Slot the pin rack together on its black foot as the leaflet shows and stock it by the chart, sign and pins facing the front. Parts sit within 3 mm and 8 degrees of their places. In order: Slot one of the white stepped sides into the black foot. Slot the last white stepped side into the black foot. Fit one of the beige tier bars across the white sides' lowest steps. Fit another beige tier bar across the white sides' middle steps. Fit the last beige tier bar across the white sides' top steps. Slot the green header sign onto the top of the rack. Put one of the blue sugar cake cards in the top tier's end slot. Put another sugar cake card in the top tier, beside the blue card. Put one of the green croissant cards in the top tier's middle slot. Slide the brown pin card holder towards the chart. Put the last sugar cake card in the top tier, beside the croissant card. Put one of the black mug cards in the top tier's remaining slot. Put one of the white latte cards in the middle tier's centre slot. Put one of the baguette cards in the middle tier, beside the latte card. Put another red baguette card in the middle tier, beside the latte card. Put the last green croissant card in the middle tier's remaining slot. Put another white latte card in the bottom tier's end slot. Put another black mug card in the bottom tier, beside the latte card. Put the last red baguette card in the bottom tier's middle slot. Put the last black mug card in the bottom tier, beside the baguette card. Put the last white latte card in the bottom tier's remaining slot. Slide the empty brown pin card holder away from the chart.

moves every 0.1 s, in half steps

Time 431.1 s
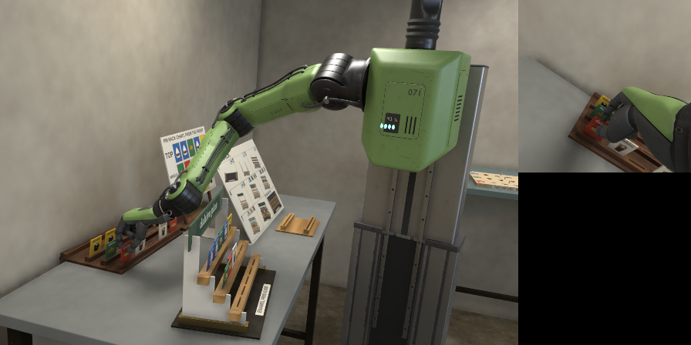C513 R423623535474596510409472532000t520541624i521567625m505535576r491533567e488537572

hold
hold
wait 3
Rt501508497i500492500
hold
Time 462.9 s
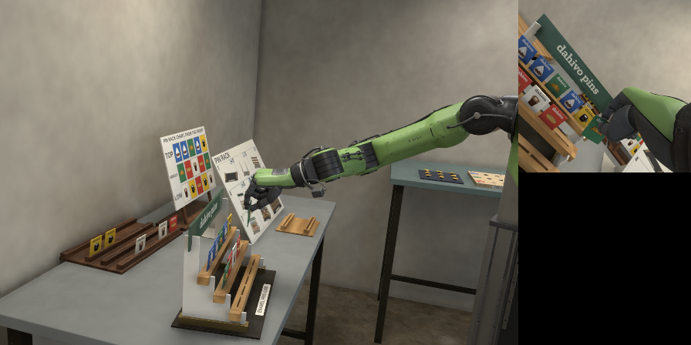C513 R503590533462588528409459502000t520548621i521560625m505535576r491533567e583563583

R483544483478504497500
R483548481476504497500
R489544485480504497500
R494536492486502497500
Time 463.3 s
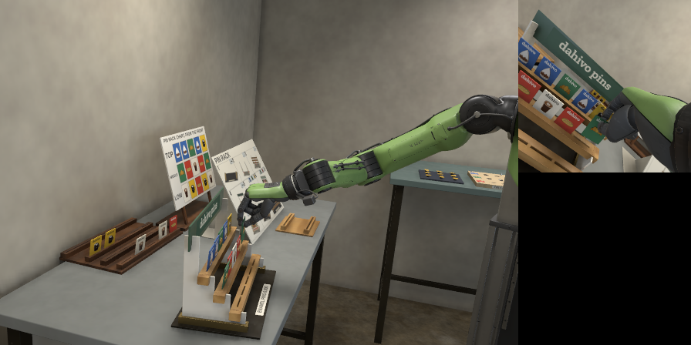C513 R500600529465592515408463511000t520548621i521560625m505535576r491533567e585569579

R498522498
R500512500498500500500
R500506500498500500500
R500504500
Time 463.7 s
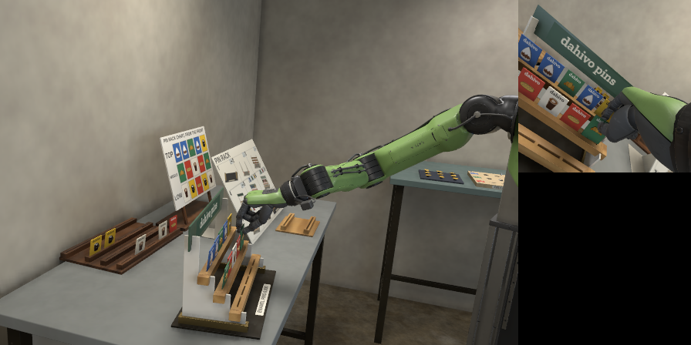C513 R499604529465593512408464513000t520548621i521560625m505535576r491533567e586571578

R500502498
hold
R500502498
R500506500500500500500
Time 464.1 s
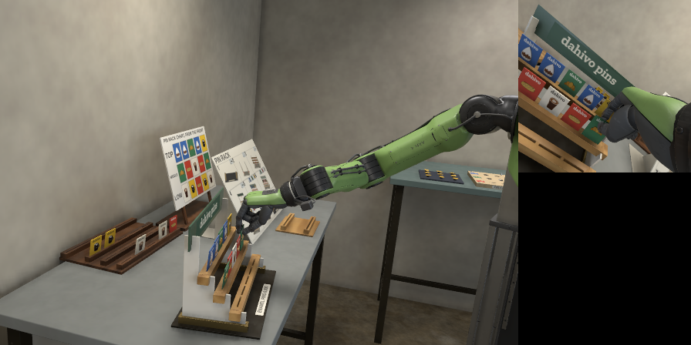C513 R499604529466593512408464513000t520548621i521560625m505535576r491533567e586571578

R502508500
R502508500498500500500
R502506500
R500506502
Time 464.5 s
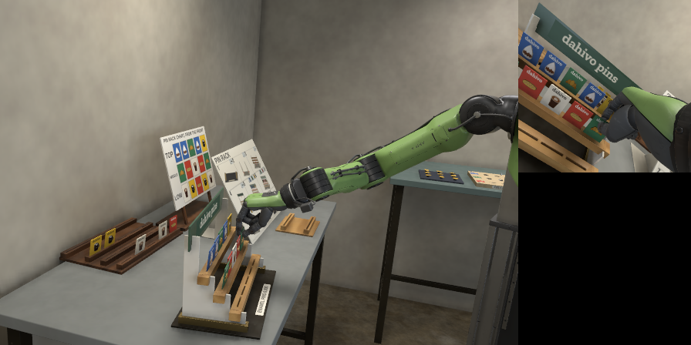C513 R499606529466593510407465513000t520548621i521560625m505535576r491533567e587571578

hold
hold
hold
Rt502493503i500508500
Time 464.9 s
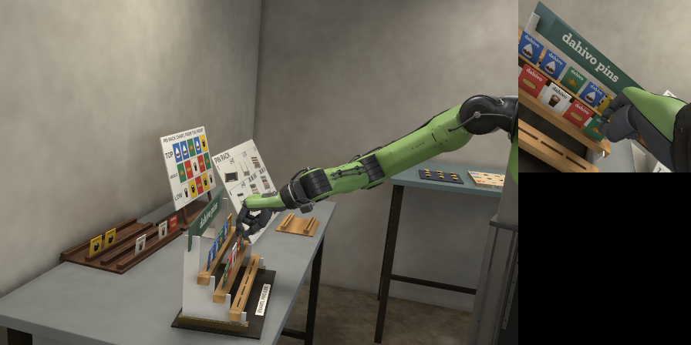C513 R499606529466593510407465513000t520548621i521560625m505535576r491533567e587571578

Rt503489504
Rt504486504i499508499
Rt500496501i500504500
Rt497502500i500500501
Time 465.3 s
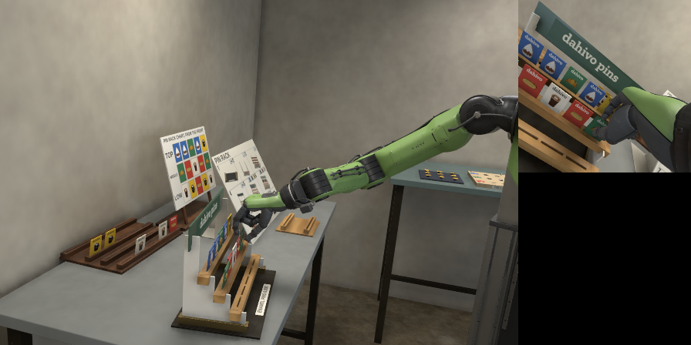C513 R499606529466593510407465513000t523537625i521569625m505535576r491533567e587571578

Ri501499501
Ri500498500
hold
Rt499501500
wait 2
R502488498502500500500
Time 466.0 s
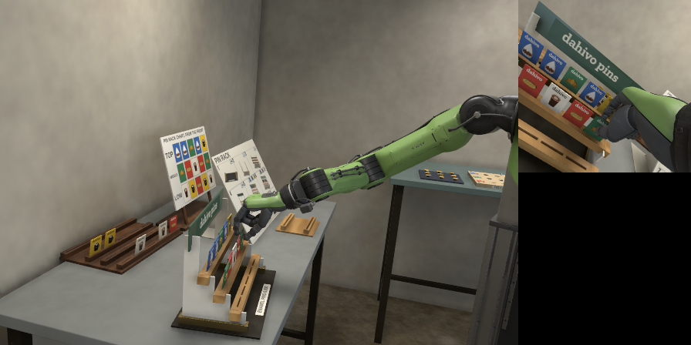C513 R499606529466593510407465513000t520541625i521567625m505535576r491533567e587571578

R502476498504502502500
R502470498504502502500
R500464492504500504500
R488450469502496504500
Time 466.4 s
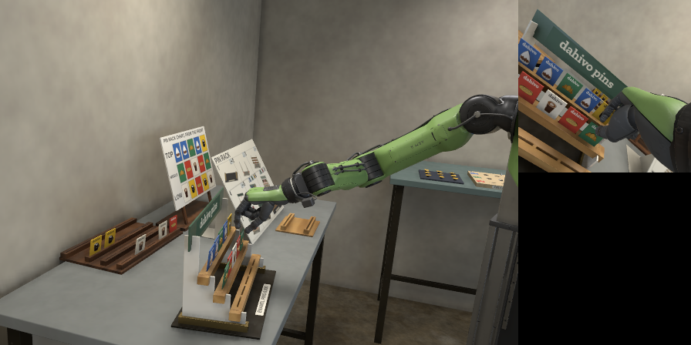C513 R499600528464593513408463513000t520541625i521567625m505535576r491533567e585570578

R475440445498490504500
R468440428496486502500
R466444420496484502500
R468448416494482500500
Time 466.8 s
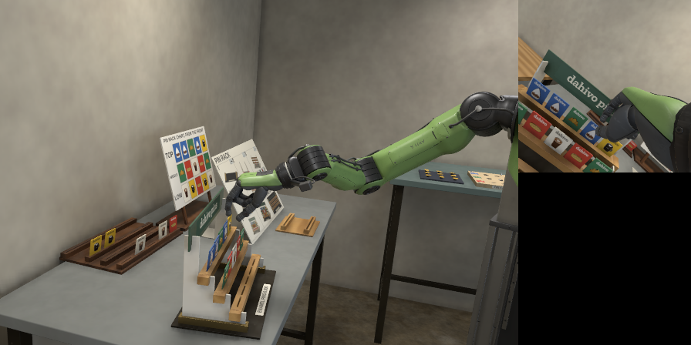C513 R493588513462592507408462505000t520541625i521567625m505535576r491533567e581572564

R470448414494482500500
R472448412496482500500
R474448413496480500500
R479450411496480500500
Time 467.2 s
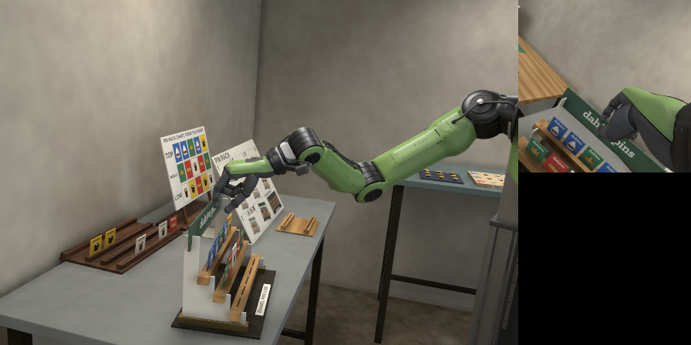C513 R487576494463593499407463493000t520541625i521567625m505535576r491533567e576571544

R483448411498480500500
R485448411498480500500
R489450411498480502500
R492456421500482502500
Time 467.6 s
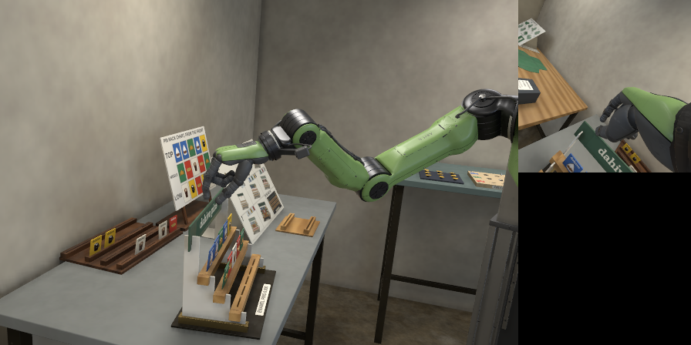C513 R483565474464593492409463480000t520541625i521567625m505535576r491533567e574564525

R495464438500486500500
R498480464500492500500
R501494488
hold
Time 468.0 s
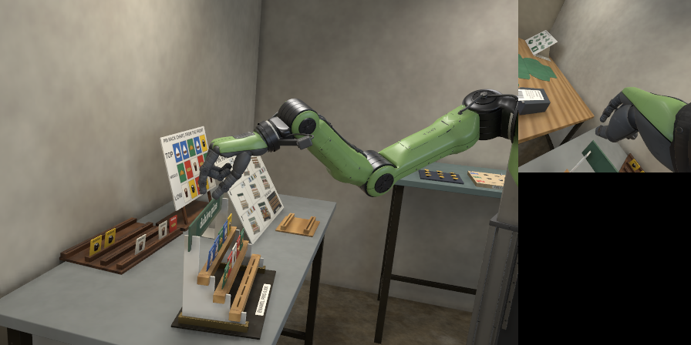C513 R483560466464593490411463473000t520541625i521567625m505535576r491533567e573559518

hold
hold
B500500499
B496500489
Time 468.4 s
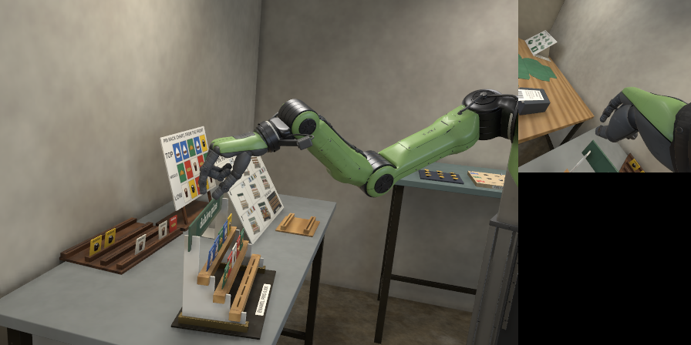C513 R482561466464593490411463473000t520541625i521567625m505535576r491533567e573559518

B491500472
R502498506 B486501457
R502496508 B484501452
B486500459
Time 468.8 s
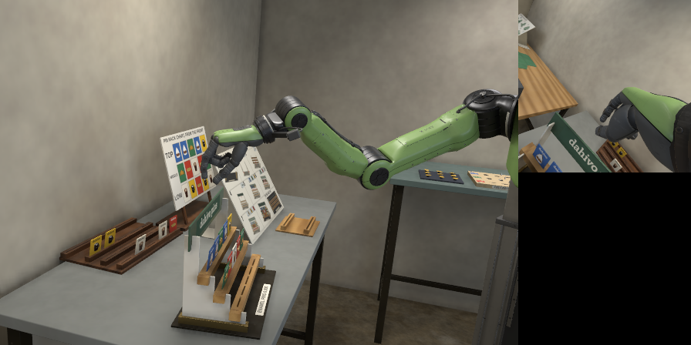C513 R480561499463593495408463485000t520541625i521567625m505535576r491533567e576559536

B492500475
B500500488
R497502490 B511500487
R498502498 B524500473
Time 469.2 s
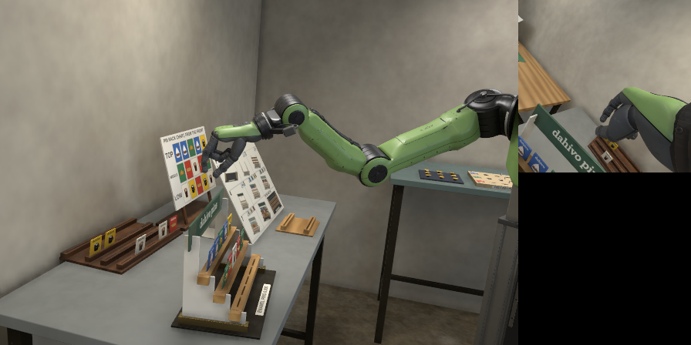C513 R478560507463593496408462490000t520541625i521567625m505535576r491533567e577559542

B537499456
R494506503 B547497442
R494504501 B554496433
R496502501 B559496431
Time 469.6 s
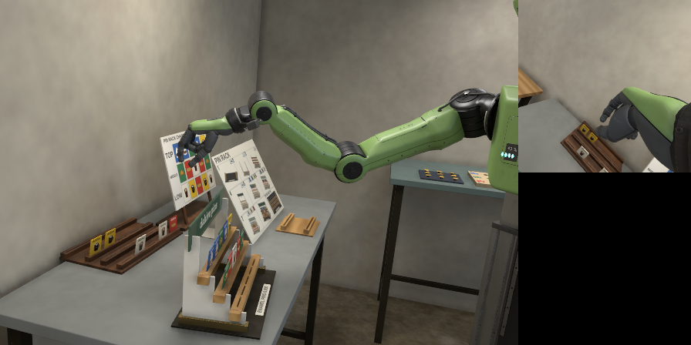C513 R459561534463593503407463506000t520541625i521567625m505535576r491533567e564559550

B561496430
B560496431
B555496435
B548497445
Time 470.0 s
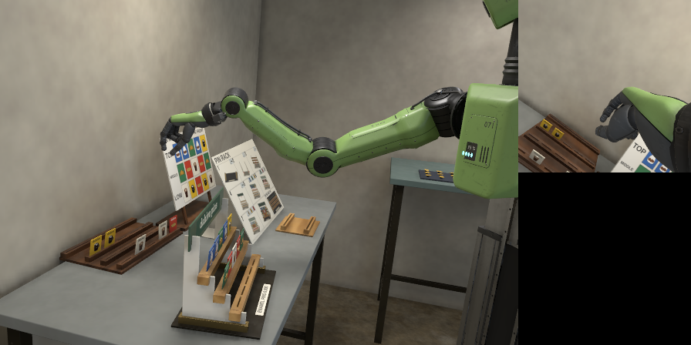C513 R443561567465593511411463525000t520541625i521567625m505535576r491533567e549559561

B538498458
R503496498 B526499472
R505496497 B513499486
R507496496
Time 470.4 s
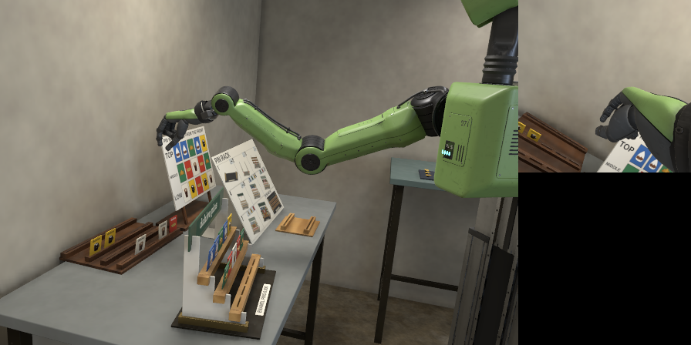C513 R439561579465593513413463531000t520541625i521567625m505535576r491533567e543559567

R506496498
hold
hold
hold
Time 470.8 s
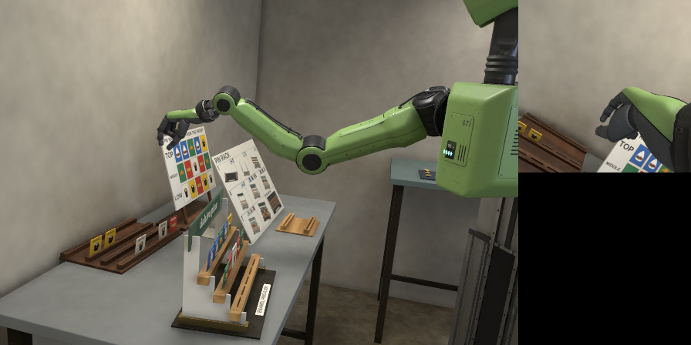C513 R439561578465593513413463531000t520541625i521567625m505535576r491533567e543559567

hold
hold
R502500499
R500508500e500508500
